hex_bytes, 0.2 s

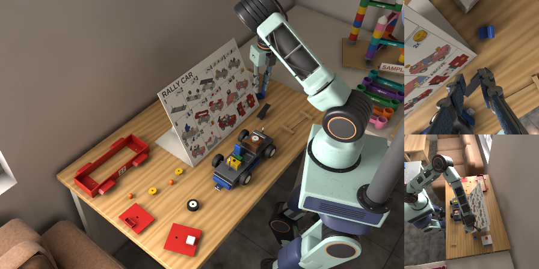R 236 1011 1216, 0 100 -1, 91 0 41, 25. Base. Camera 1138, 1 73 69, 100 -1 0

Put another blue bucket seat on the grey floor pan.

9BC9A087B7FA7F58DAD0D800800800
